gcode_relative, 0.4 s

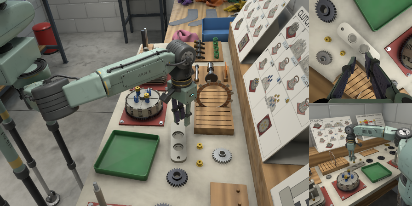R 770 -38 89, 1 -1 -100, -75 66 -1, 25. Base. Camera 831 -716 691, -18 77 -61, 98 16 -9

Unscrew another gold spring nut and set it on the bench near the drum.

G91 G1 X-60.4 Y46.8 Z26.3 A0.1 B0.1 C-42.9 S25.2
